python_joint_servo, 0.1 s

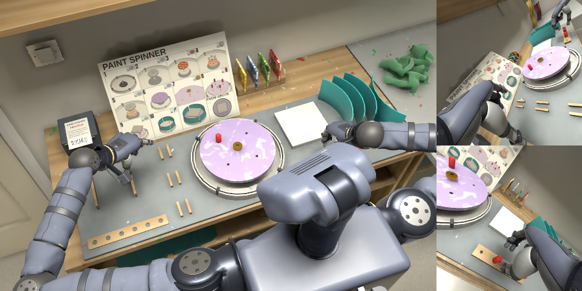R joints 104 80 -119 139 46 -61 70, 418 -279 106, 0 0 -100, 100 3 0, 30, tips 15 24 124, 24 69 125, 7 69 125, -10 40 66, -21 39 60. L joints 65 78 -64 109 108 -46 -29, 516 286 180, 16 -19 -97, -63 74 -25, 72, tips 15 13 123, 16 -105 124, 6 -43 74, -10 -40 67, -21 -39 60. Torso joints 675. Base. Camera -209 246 1199, 56 -15 -82, -30 -95 -3
right.servo_j([1.822, 1.404, -2.071, 2.429, 0.796, -1.073, 1.213])
right.gripper.move(0.030)
right.move_thumb(0.015, 0.024, 0.124)
right.move_index(0.024, 0.069, 0.125)
right.move_middle(0.007, 0.069, 0.125)
right.move_ring(-0.010, 0.040, 0.066)
right.move_little(-0.021, 0.039, 0.060)
left.servo_j([1.135, 1.362, -1.115, 1.895, 1.884, -0.799, -0.505])
left.gripper.move(0.072)
left.move_thumb(0.015, 0.013, 0.123)
left.move_index(0.016, -0.105, 0.124)
left.move_middle(0.006, -0.043, 0.074)
left.move_ring(-0.010, -0.040, 0.067)
left.move_little(-0.021, -0.039, 0.060)
torso.move(0.675)
base.move(0.000, 0.000, 0.000)

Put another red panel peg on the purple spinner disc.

right.servo_j([1.769, 1.409, -2.093, 2.416, 0.724, -1.038, 1.236])
right.move_middle(0.007, 0.070, 0.125)
left.servo_j([1.135, 1.362, -1.116, 1.896, 1.882, -0.799, -0.504])
left.move_thumb(0.016, 0.013, 0.123)
left.move_ring(-0.010, -0.040, 0.066)
left.move_little(-0.021, -0.038, 0.060)
